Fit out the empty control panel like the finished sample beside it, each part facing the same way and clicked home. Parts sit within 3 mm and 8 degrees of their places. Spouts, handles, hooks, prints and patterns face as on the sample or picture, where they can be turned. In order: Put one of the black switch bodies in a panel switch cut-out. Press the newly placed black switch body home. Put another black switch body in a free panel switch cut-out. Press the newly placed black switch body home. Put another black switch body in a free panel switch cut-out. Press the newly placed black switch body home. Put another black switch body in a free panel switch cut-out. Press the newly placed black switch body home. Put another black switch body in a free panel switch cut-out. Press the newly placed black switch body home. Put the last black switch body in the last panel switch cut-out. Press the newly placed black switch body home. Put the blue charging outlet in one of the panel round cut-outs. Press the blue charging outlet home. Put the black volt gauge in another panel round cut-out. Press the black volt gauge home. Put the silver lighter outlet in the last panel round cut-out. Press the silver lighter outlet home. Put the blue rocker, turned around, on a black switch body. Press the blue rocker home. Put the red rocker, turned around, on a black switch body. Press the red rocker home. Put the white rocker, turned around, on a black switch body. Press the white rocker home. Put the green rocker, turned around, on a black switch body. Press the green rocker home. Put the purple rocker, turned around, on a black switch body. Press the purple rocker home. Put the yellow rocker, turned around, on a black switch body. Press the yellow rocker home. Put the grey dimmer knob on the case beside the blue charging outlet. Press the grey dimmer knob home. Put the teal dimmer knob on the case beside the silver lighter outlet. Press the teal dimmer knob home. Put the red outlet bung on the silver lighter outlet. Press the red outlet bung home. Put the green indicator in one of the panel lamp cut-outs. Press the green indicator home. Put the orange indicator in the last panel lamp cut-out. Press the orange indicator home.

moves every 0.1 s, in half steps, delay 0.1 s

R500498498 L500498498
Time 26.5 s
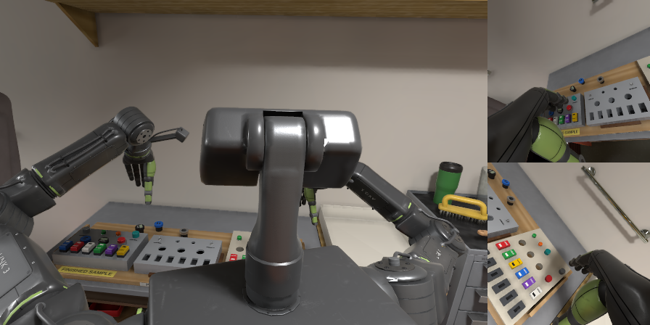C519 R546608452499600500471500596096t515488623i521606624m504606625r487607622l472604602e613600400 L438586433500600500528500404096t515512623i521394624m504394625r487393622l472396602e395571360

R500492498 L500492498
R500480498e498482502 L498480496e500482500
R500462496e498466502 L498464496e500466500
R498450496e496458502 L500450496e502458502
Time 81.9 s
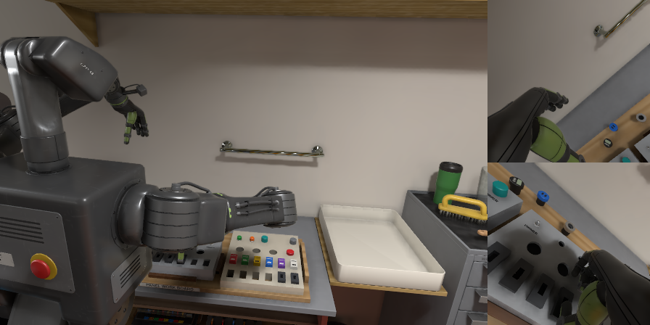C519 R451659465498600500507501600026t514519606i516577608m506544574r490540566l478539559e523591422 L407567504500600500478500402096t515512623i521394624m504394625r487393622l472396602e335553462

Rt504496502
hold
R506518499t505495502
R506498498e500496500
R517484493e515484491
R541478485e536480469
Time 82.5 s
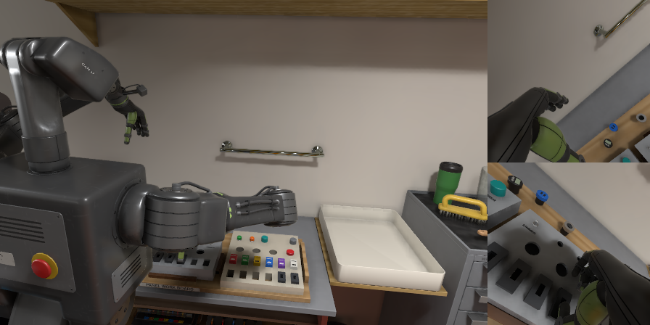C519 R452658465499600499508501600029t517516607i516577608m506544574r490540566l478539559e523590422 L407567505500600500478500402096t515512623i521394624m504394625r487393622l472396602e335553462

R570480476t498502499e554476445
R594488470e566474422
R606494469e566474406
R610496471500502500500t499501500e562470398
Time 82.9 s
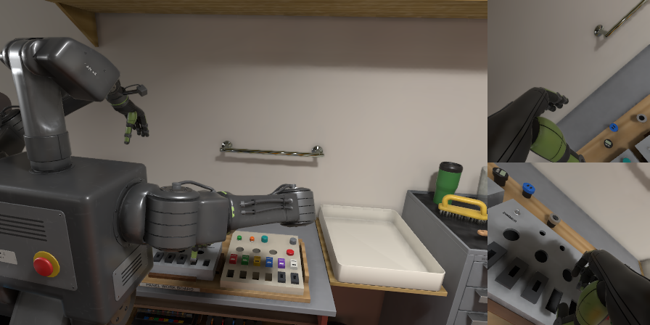C519 R466655462499600500508500600029t517516607i516577608m506544574r490540566l478539559e534585411 L407567505500600500478500402096t515512623i521394624m504394625r487393622l472396602e335553462

R610498471e551470395
R608498471e539472396
R608498469e531474393
R608498471e521476398
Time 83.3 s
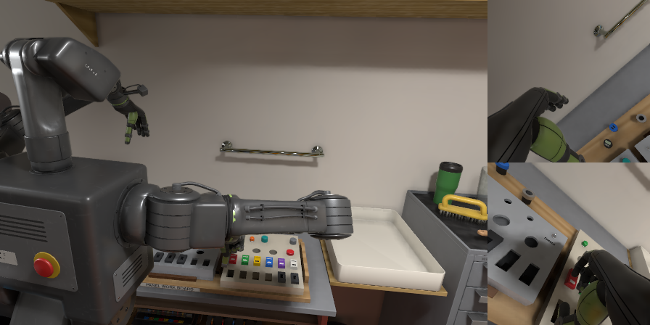C519 R490655456499600500509500600028t516517607i516577608m506544574r490540566l478539559e546578387 L407567505500600500478500402096t515512623i521394624m504394625r487393622l472396602e335553462

R608498471500502500500e512480407
R606498471e505482417
R604502471e500486428
R596508474
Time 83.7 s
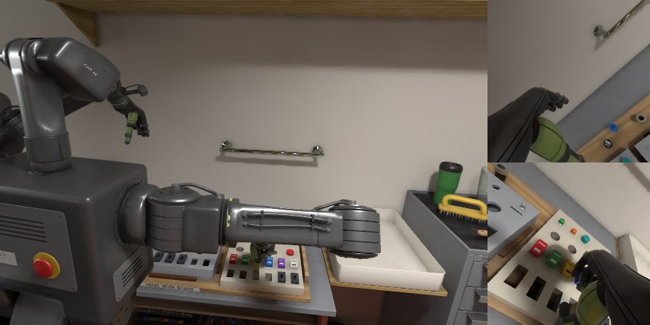C519 R514655450499600500509500600028t516517607i516577608m506544574r490540566l478539559e550574366 L407567505500600500478500402096t515512623i521394624m504394625r487393622l472396602e335553462

R575514480
R545520486
R519518492
R506508496
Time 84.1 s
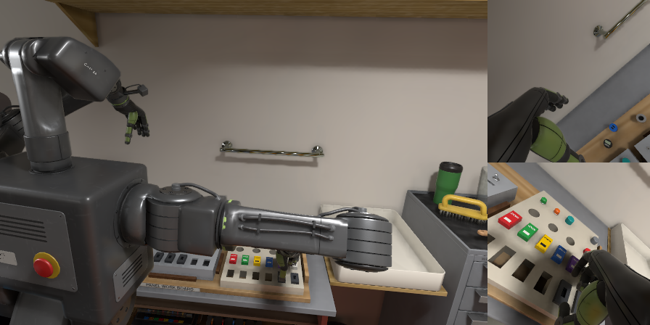C519 R531658447498600501509499600028t516517607i516577608m506544574r490540566l478539559e549572358 L407567505500600500478500402096t515512623i521394624m504394625r487393622l472396602e335553462

R498500498
hold
hold
hold
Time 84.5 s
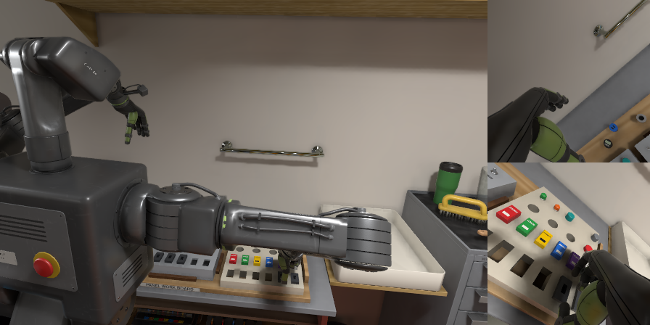C519 R532660446499600501509500600028t516517607i516577608m506544574r490540566l478539559e549573358 L407567505500600500478500402096t515512623i521394624m504394625r487393622l472396602e335553462

hold
R496498500
hold
R496496498
hold
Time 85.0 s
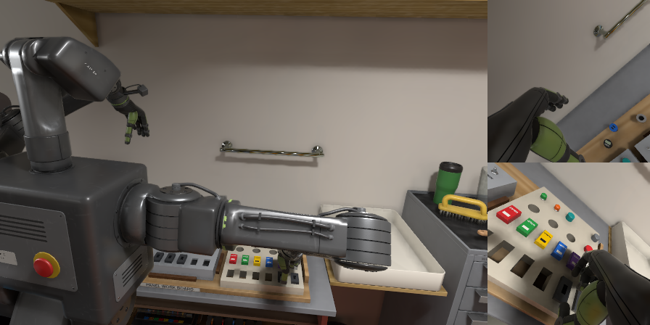C519 R532660446499600500509500600028t516517607i516577608m506544574r490540566l478539559e549573358 L407567505500600500478500402096t515512623i521394624m504394625r487393622l472396602e335553462

hold
R498508498
R498518498
R498522498
R498518498
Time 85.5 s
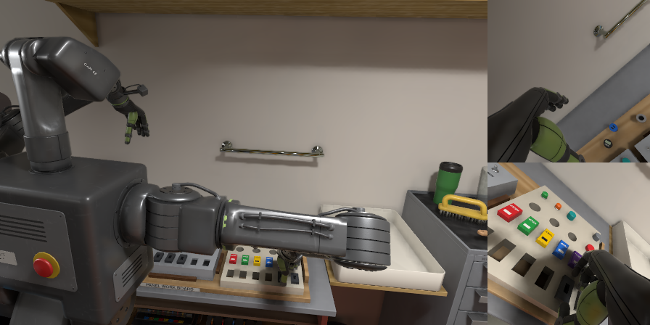C519 R532662446499600500509500600028t516517607i516577608m506544574r490540566l478539559e549573359 L407567505500600500478500402096t515512623i521394624m504394625r487393622l472396602e335553462

R498508498
hold
R498500498
hold
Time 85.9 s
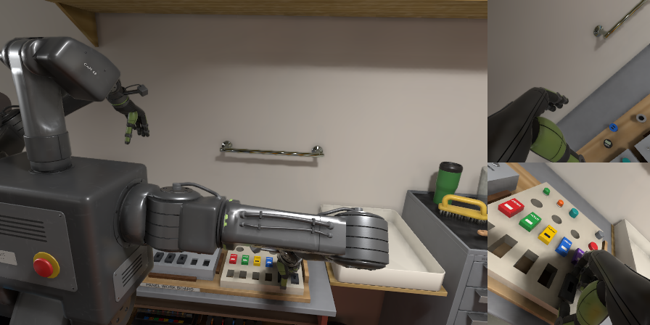C519 R532664446499600501509499600028t516517607i516577607m506544574r490540566l478539559e549574360 L407567505500600500478500402096t515512623i521394624m504394625r487393622l472396602e335553462

Rt501505499i501495500
hold
Rt500505500
Rt500499500i500499500
Rt500501500i500497500m500500499r500501499
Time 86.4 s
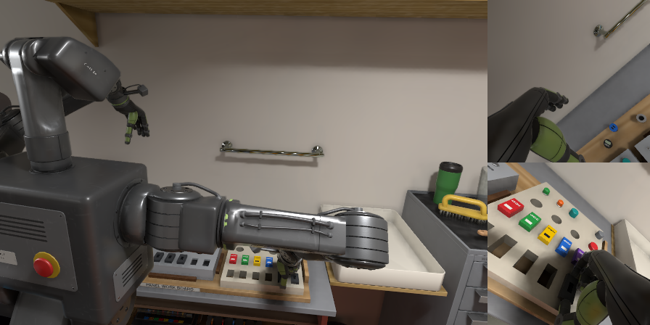C519 R532664446499600501509499600024t517521606i517574607m506544574r490540566l478539559e549574360 L407567505500600500478500402096t515512623i521394624m504394625r487393622l472396602e335553462

Rt500504499i500494499m500500497r500500497l501501498
Rt500506499i501493498
Rm500500497r500500497l501501497
Rt500507498i501492498m500500497r500500497
Rm500500497r500500497l500500498
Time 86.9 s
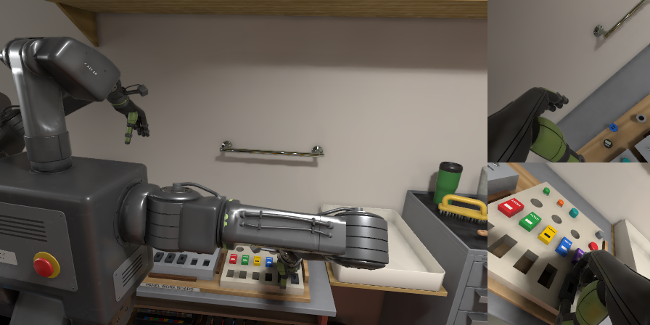C519 R532665446499600501509500600023t516521606i517573607m506544570r490540563l479540556e549574360 L407567505500600500478500402096t515512623i521394624m504394625r487393622l472396602e335553462

Rm500500497r500500497l500500498
R498496498m500500497r500500497l500500498
R498488498
R498478498t501506499m500500497r500501498l500501498
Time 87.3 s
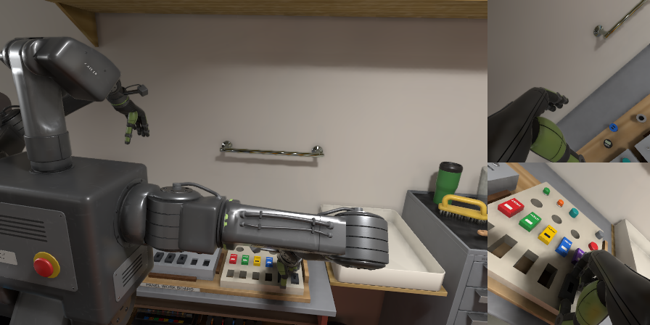C519 R532664446499600500510500600022t516521606i516574607m506544566r490540559l479540554e549574360 L407567505500600500478500402096t515512623i521394624m504394625r487393622l472396602e335553462

R498462498
R494452499
R478452502m500501498r500501498l500501499
R456456508
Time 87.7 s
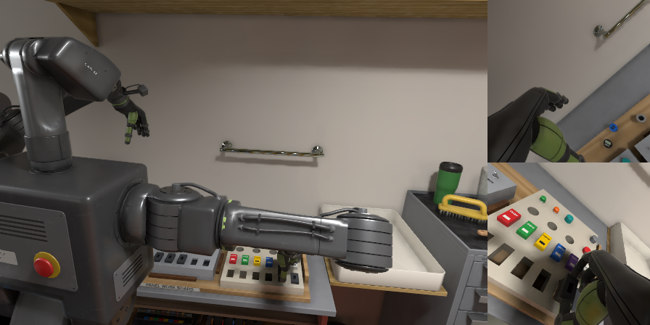C519 R531656446499600501510500600023t517521607i517573607m506544564r490541558l478541552e549572357 L407567505500600500478500402096t515512623i521394624m504394625r487393622l472396602e335553462

R425470516
R397484521t500507498r499502499
R385492522e505506578
R381496522
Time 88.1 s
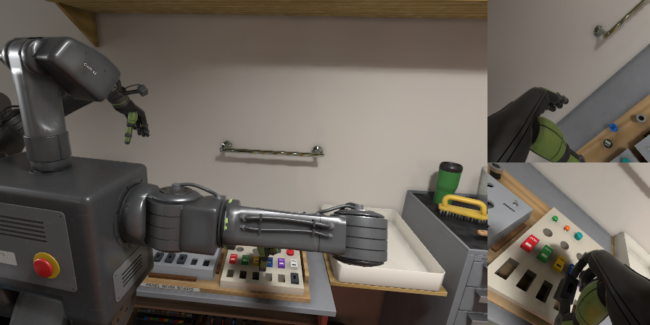C519 R513651449499600500509500600023t517521607i517573607m506545562r490542556l478542551e549573362 L407567505500600500478500402096t515512623i521394624m504394625r487393622l472396602e335553462

R383496522
R383498520500498500500
R383498520e470524617
R383500520e460524620
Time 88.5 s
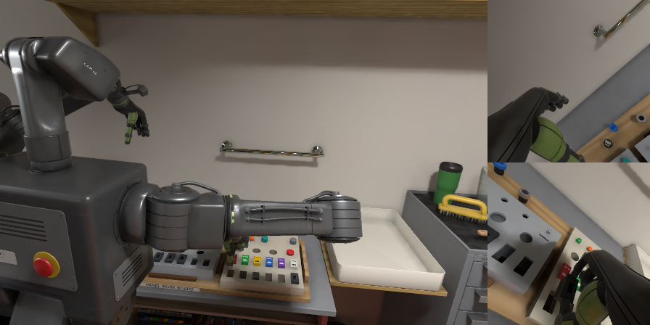C519 R488651454499600500509500600023t517521607i517573607m506545562r490543556l478542551e547577384 L407567505500600500478500402096t515512623i521394624m504394625r487393622l472396602e335553462

R389500519e449528613
R399500517e444528599
R425502512e452522572
R450502506e468514545
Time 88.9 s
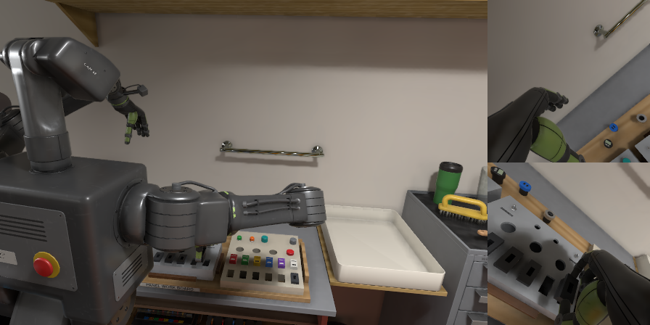C519 R465652458499600500508500600023t517521607i517573607m506545562r490543556l478542551e536582408 L407567505500600500478500402096t515512623i521394624m504394625r487393622l472396602e335553462

R476502502e484508521
Re495502506
hold
hold
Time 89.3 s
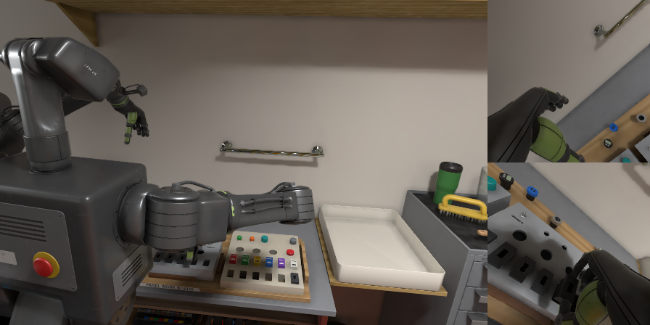C519 R460652458499600500508500600023t517521607i517573607m506545562r490543556l478542551e532585414 L407567505500600500478500402096t515512623i521394624m504394625r487393622l472396602e335553462

hold
hold
R502498498
hold
hold
